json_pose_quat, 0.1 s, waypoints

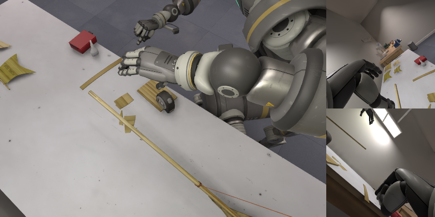R 574 -133 792, 66 45 -60, 47 39 80, 0, tips 18 37 67, 14 40 105, 5 37 62, -9 33 56, -19 33 50. L 571 272 1093, 38 -26 -89, -74 50 -46, 66, tips 12 0 104, 18 -79 105, 4 -78 106, -11 -79 102, -23 -80 90. Camera 578 566 1466, -8 -48 -87, -99 14 1
{"right": {"position": [0.574, -0.133, 0.792], "rotation": [0.218, 0.395, 0.804, 0.388], "gripper": 0.000, "thumb": [0.018, 0.037, 0.067], "index": [0.014, 0.040, 0.105], "middle": [0.005, 0.037, 0.062], "ring": [-0.009, 0.033, 0.056], "little": [-0.019, 0.033, 0.050]}, "left": {"position": [0.571, 0.272, 1.093], "rotation": [0.109, -0.457, 0.858, -0.207], "gripper": 0.066, "thumb": [0.012, 0.000, 0.104], "index": [0.018, -0.079, 0.105], "middle": [0.004, -0.078, 0.106], "ring": [-0.011, -0.079, 0.102], "little": [-0.023, -0.080, 0.090]}}

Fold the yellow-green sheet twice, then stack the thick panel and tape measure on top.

{"right": {"position": [0.576, -0.135, 0.779], "rotation": [0.275, 0.423, 0.736, 0.452], "thumb": [0.017, 0.037, 0.067], "index": [0.015, 0.039, 0.104], "ring": [-0.009, 0.034, 0.057]}, "left": {"position": [0.572, 0.272, 1.092], "rotation": [0.105, -0.459, 0.858, -0.204]}}
